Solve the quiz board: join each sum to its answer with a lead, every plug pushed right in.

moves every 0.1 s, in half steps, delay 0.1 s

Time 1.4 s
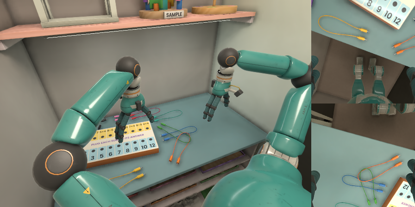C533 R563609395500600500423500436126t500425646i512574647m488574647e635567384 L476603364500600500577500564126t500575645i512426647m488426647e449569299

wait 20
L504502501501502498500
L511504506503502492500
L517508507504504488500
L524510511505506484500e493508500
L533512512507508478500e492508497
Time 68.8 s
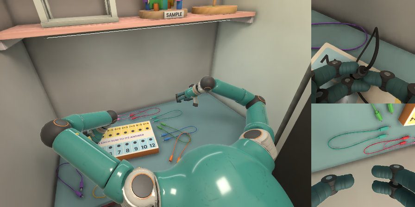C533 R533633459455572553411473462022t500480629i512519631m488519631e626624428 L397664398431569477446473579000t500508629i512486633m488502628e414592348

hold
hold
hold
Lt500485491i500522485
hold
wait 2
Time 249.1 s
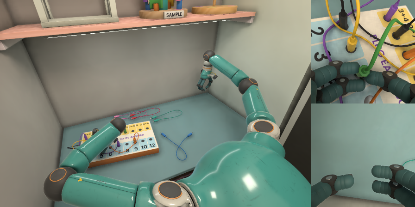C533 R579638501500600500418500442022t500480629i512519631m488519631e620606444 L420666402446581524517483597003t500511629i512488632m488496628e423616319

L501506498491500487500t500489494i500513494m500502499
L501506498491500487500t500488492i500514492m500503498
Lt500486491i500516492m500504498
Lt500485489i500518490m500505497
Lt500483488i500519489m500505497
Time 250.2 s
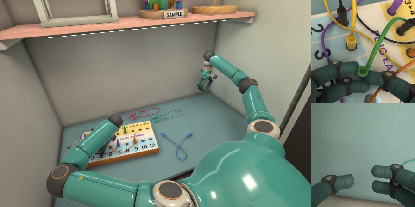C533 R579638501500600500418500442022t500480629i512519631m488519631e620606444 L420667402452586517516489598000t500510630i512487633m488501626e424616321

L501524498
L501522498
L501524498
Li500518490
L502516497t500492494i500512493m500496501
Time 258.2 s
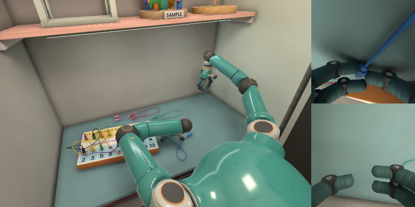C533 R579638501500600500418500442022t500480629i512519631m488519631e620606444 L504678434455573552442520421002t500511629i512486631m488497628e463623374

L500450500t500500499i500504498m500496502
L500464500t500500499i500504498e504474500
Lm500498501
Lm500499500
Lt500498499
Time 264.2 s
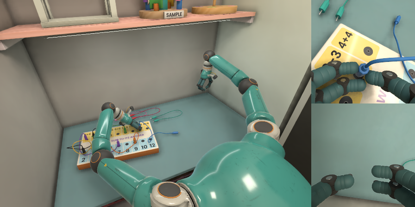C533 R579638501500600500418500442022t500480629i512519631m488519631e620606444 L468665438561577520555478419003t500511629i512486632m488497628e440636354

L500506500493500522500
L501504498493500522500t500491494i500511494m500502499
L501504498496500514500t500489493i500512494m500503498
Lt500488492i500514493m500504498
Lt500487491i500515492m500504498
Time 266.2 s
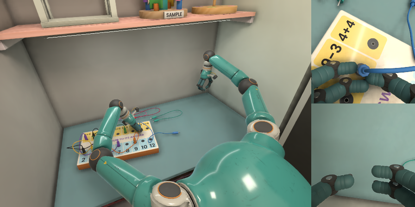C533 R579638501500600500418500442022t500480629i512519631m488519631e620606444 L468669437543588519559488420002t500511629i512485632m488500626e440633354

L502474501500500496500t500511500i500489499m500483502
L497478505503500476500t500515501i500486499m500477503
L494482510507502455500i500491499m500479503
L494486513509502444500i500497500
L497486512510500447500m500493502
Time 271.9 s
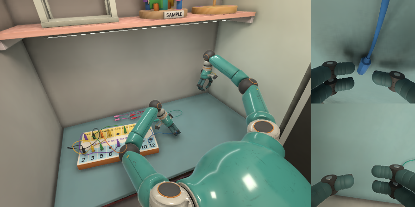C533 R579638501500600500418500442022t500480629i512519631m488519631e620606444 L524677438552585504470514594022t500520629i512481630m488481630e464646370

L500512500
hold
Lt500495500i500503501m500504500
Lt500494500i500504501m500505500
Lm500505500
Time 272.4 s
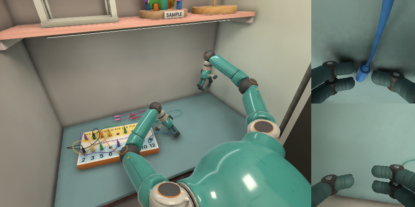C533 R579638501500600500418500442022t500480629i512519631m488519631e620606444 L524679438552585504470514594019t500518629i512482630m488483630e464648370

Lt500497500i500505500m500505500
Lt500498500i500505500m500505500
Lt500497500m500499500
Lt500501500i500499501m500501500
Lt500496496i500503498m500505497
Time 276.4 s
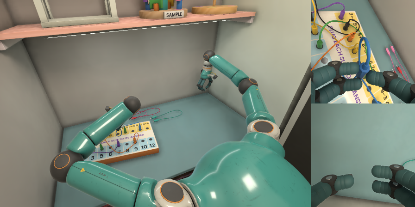C533 R579638501500600500418500442022t500480629i512519631m488519631e620606444 L440633412449571549525458587006t500512629i512487631m488492630e426607328

L397526468499506542500
L427530477498504532500
L458530488499504521500t500498498m500499501
L484518495499502509500
L495506497
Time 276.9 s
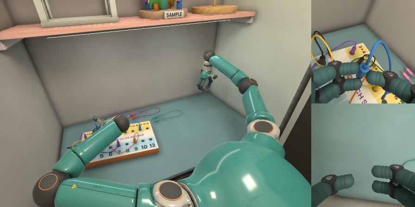C533 R579638501500600500418500442022t500480629i512519631m488519631e620606444 L420640406433554551540468586006t500512629i512487631m488491630e422610312

Li500504498m500501499
hold
L504500500t500496498i500505498m500502499
L523500501497496501500t500497499i500504498m500501500
L543500499492494497500e506494539
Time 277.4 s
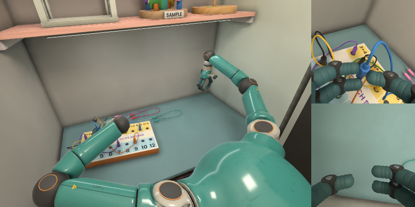C533 R579638501500600500418500442022t500480629i512519631m488519631e620606444 L420640406433554551539468586006t500513629i512487631m488492629e422611311

L555504499485492493500t500498499e511488554
L553514498479488492500e514488564
L534538498481488493500e515494555
L513560501487492494500i500503498e507510533
L504576500493496496500
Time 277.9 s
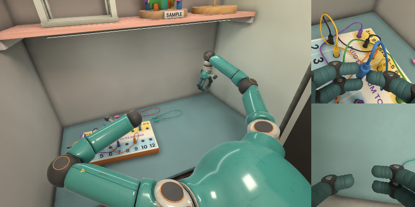C533 R579638501500600500418500442022t500480629i512519631m488519631e620606444 L432646405432564536530479593006t500513630i512487631m488493630e425609325

L501578498497498498500
L500566500
L500546500
L500524500
Li500503499
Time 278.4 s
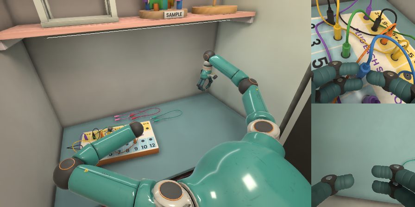C533 R579638501500600500418500442022t500480629i512519631m488519631e620606444 L432663405432566533528481594006t500513630i512487630m488493630e425616328

hold
hold
L495502497
L489506495
L490508496
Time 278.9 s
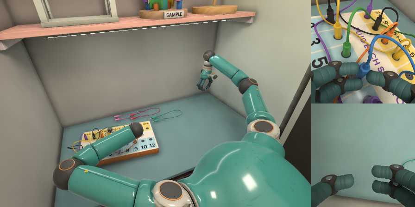C533 R579638501500600500418500442022t500480629i512519631m488519631e620606444 L431663405432566534528481594006t500513629i512487631m488493630e425617327

L497508498t500497499
L500506500500500496500t500495497i500505498m500502499
L501506498498500492500t500492496i500508497m500504498
L501506498492500486500m500504498
L502508501489500481500t500491495i500509496m500504498
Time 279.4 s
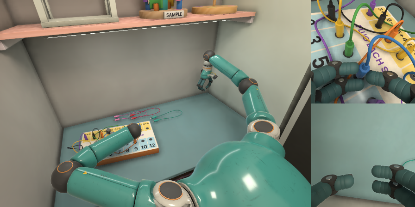C533 R579638501500600500418500442022t500480629i512519631m488519631e620606444 L431665404435569533528481594004t500512629i512487631m488495628e425617326

L502506501488500478500t500492495m500502499
L500506500486500477500t500491494i500510495m500502499
L500504500485500479500i500511495
L500504500487500480500t500489493i500512494m500503499
L500506500491500487500t500488492i500514493m500503498
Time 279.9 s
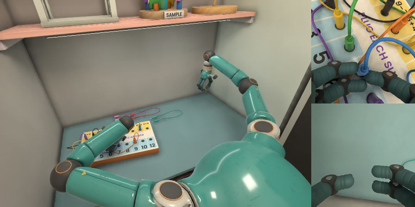C533 R579638501500600500418500442022t500480629i512519631m488519631e620606444 L431666404451584523524488596002t500511629i512486631m488498627e425615325

L500504500496500495500t500486491i500515492m500504498
Lt500485489i500517491m500505497
Lt500483488i500518490m500505497
Li500519490m500505497
L500506500
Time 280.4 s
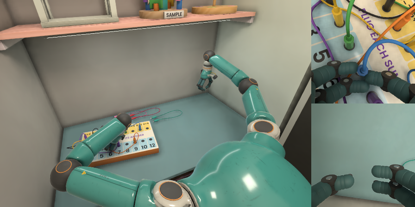C533 R579638501500600500418500442022t500480629i512519631m488519631e620606444 L431666404454586521524489596000t500510630i512486632m488501626e425615326

L500508500498500499500m500505497
L500514500
L500520500
L500522500
L501522498
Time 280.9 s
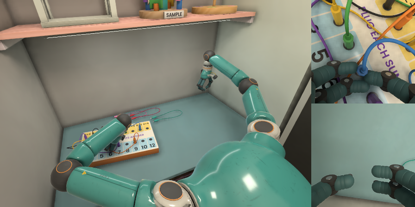C533 R579638501500600500418500442022t500480629i512519631m488519631e620606444 L431667405454586521524489596000t500510629i512485632m488502626e425616326

L499524497
L499522497i500518491
L501514498t500491494i500512493m500496500
L501508498t500507498i500498497m500484503
L501502498t500518500i500488498m500473504
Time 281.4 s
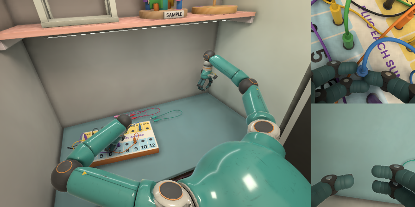C533 R579638501500600500418500442022t500480629i512519631m488519631e620606444 L431668405454586521524489596000t500510629i512485632m488501626e425616326

L501494498t500520502i500486500m500476504
L501482498t500514502i500486500m500476503
L498476499502500504500t500505501i500494500m500485501
L496478495515500517500i500499500m500495500
L494482491532502532500m500502500
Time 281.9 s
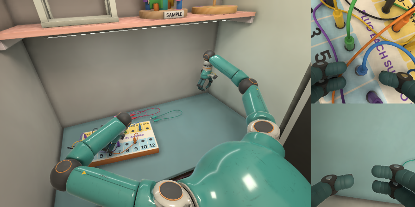C533 R579638501500600500418500442022t500480629i512519631m488519631e620606444 L431664404452585522524488596043t500529630i512471630m488469631e425615326

L493484488537502538500
L496486488537502535500
L499490494524502522500
hold
hold
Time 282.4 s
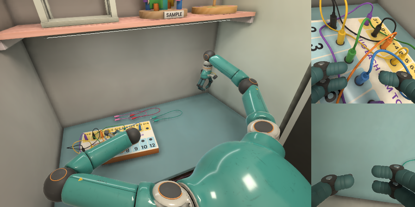C533 R579638501500600500418500442022t500480629i512519631m488519631e620606444 L430660402433560544532470590041t500529630i512472630m488472630e423617319

Lt500500499
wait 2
L500500500498500496500t500506503i500491506m500492506
L500500500497500493500t500510511i500487515m500487515
L497498501494500491500t500520515i500481514m500481514
L497498501491500487500t500525512i500474509m500474509
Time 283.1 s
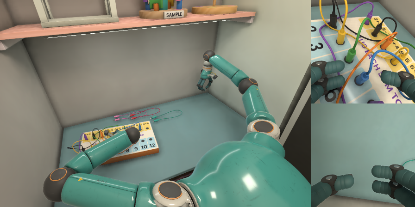C533 R579638501500600500418500442022t500480629i512519631m488519631e620606444 L430660402435562543531471590053t500534634i512464638m488464638e423616319

L500498500493500488500t500522505
L500500500495500492500t500513501
L499500502494500491500t500506500e500486500
L499500502491500487500t500502500
L500498500492500490500
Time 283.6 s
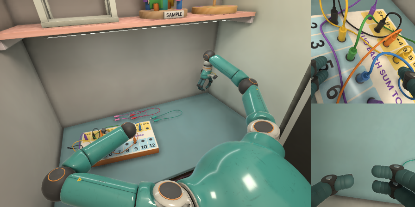C533 R579638501500600500418500442022t500480629i512519631m488519631e620606444 L429661402441571538528474592106t500562646i512439647m488439647e423614318

L500498500495500492500
L498500499495500490500
L497500501491500487500
L499498502491500487500
L502496501495500490500
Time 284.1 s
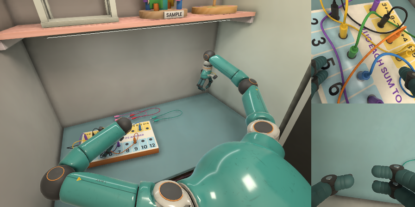C533 R579638501500600500418500442022t500480629i512519631m488519631e620606444 L429660402449579533525477594108t500563646i512438647m488439647e423612318

L506488494496500495500
L509478489
L515470484
L517462477
L517456466
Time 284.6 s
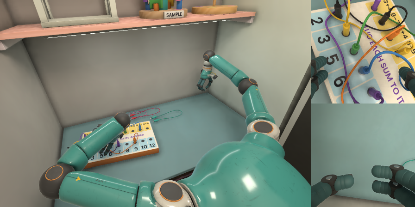C533 R579638501500600500418500442022t500480629i512519631m488519631e620606444 L431656400453583530525479595108t500563646i512438647m488439647e423610317

L516450456
L512452448
L506456442
L501460439
L498466440
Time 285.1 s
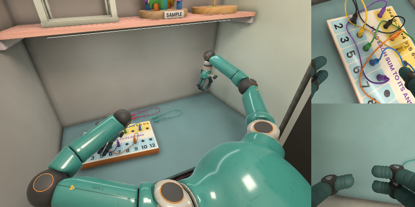C533 R579638501500600500418500442022t500480629i512519631m488519631e620606444 L435643388453582531525479595108t500563646i512438647m488439647e423603307

L496474450
L496482465
L497492482
hold
hold
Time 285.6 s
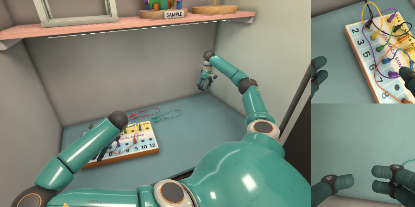C533 R579638501500600500418500442022t500480629i512519631m488519631e620606444 L435637376453583531525479595108t500563646i512438647m488439647e425600295

R481500497498492506500
R458500492497484512500
R427504484495474518500
R400506479496466526500e470508507
R387508476496464528500
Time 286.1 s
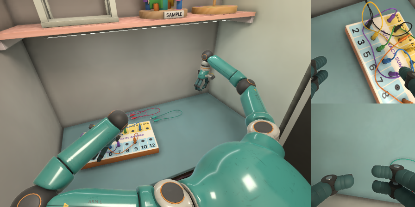C533 R570638499492600498426492433022t500480629i512519631m488519631e617608445 L435637376453583530524479595108t500563646i512438647m488439647e425600295

R387508476499466528500
R387514476500466526500
R386514475502468527500
R387518476503470528500
R389522474503470528500
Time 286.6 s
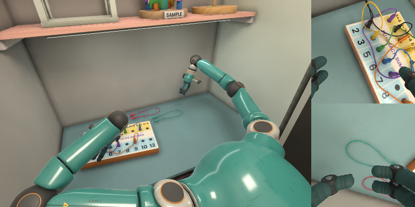C533 R538641491469594489456476414022t500480629i512519631m488519631e605612447 L435637376453583530524479595108t500563646i512438647m488439647e425600295

R390526475505470529500e454526501
R389530477507470530500e454528497
R394538477509472530500
R395550478509472530500
R406562480511474531500
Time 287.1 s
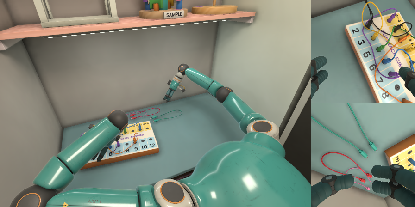C533 R507649484448584482490473404022t500480629i512519631m488519631e591621447 L435637376453583530524479595108t500563646i512438647m488439647e425600295

R419574482511478528500
R452566490507486519500
R479550496504494509500
R496528500
R500508500502500501500
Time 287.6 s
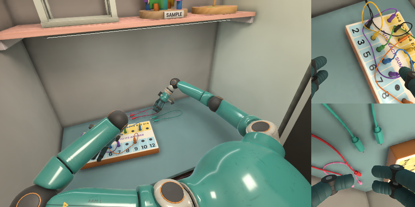C533 R489665480436573477511480403022t500480629i512519631m488519631e582633444 L435637376453583530524479595108t500563646i512438647m488439647e425600295

hold
hold
R504514490
R507526478
R513530465500498500500e539522506
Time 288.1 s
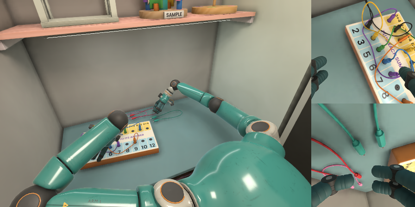C533 R489667479435573478512480403022t500480629i512519631m488519631e584635444 L435637376453583530524479595108t500563646i512438647m488439647e425600295

R514530456
R511534464
R507532478
R504520490
hold
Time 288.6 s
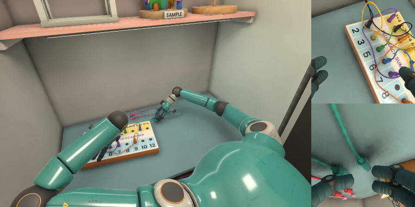C533 R492676470435573477512480403022t500480629i512519631m488519631e593642445 L435637376453583530524479595108t500563646i512438647m488439647e425600295

hold
R498506499
R497512498
R498514499
R500514500
